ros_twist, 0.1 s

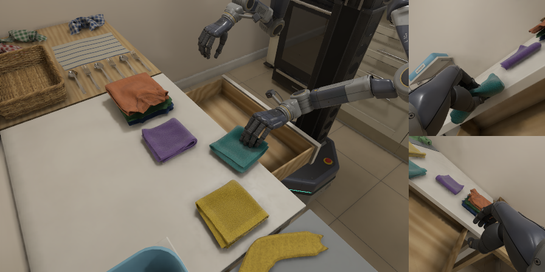R 467 -199 903, 34 5 -94, 93 13 34, 34, tips 15 22 125, 21 71 125, 4 71 125, -13 72 122, -28 74 109. L 592 159 805, 73 0 -68, -68 0 -73, 4, tips 15 -35 125, 22 -54 127, 3 -53 127, -13 -48 122, -28 -49 109. Base. Camera 1031 567 1415, -40 -58 -71, -82 57 0

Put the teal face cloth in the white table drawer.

right_twist: {linear: {x: 0.000, y: 0.000, z: 0.000}, angular: {x: 0.00, y: 0.00, z: 0.00}}
right_gripper: {position: 0.034}
right_thumb: {thumb_x: 0.000, thumb_y: 0.000, thumb_z: 0.000}
right_index: {index_x: 0.000, index_y: 0.000, index_z: 0.000}
right_middle: {middle_x: 0.000, middle_y: 0.000, middle_z: 0.000}
right_ring: {ring_x: 0.000, ring_y: 0.000, ring_z: 0.000}
right_little: {little_x: 0.000, little_y: 0.000, little_z: 0.000}
left_twist: {linear: {x: -0.023, y: -0.001, z: 0.034}, angular: {x: 0.00, y: 0.00, z: 0.00}}
left_gripper: {position: 0.000}
left_thumb: {thumb_x: 0.000, thumb_y: 0.000, thumb_z: 0.000}
left_index: {index_x: 0.000, index_y: 0.000, index_z: 0.000}
left_middle: {middle_x: 0.000, middle_y: 0.000, middle_z: 0.000}
left_ring: {ring_x: 0.000, ring_y: 0.000, ring_z: 0.000}
left_little: {little_x: 0.000, little_y: 0.000, little_z: 0.000}
cmd_vel: {linear: {x: 0.000, y: 0.000}, angular: {z: 0.00}}
